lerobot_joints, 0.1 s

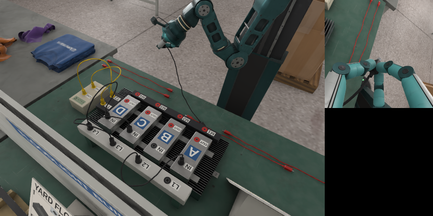R joints 53 7 140 0 -103 117, 238 -350 302, -26 -60 -76, -97 15 22, 6, tips 0 -16 151, 3 2 150, -13 7 151. Torso joints 811. Base. Camera 911 99 769, -56 -37 -74, -57 82 3
{"j1.pos": 53.3, "j2.pos": 7.4, "j3.pos": 139.6, "j4.pos": 0.4, "j5.pos": -102.9, "j6.pos": 117.2, "grip.pos": 4, "thumb_x.pos": 0.0, "thumb_y.pos": -15.6, "thumb_z.pos": 150.9, "index_x.pos": 2.7, "index_y.pos": 1.5, "index_z.pos": 150.0, "middle_x.pos": -12.8, "middle_y.pos": 7.4, "middle_z.pos": 151.0, "t1.pos": 810.9, "forward.pos": 0.0, "left.pos": 0.0, "turn_left.pos": 0.0}

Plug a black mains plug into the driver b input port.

{"j1.pos": 47.9, "j2.pos": 10.2, "j3.pos": 135.7, "j4.pos": 5.4, "j5.pos": -103.4, "j6.pos": 126.5, "grip.pos": 0, "thumb_x.pos": -1.0, "thumb_y.pos": 5.4, "thumb_z.pos": 138.9, "index_x.pos": -6.8, "index_y.pos": -4.9, "index_z.pos": 143.6, "middle_x.pos": 8.2, "middle_y.pos": -12.6, "middle_z.pos": 132.5, "t1.pos": 810.9, "forward.pos": 0.0, "left.pos": 0.0, "turn_left.pos": 0.0}
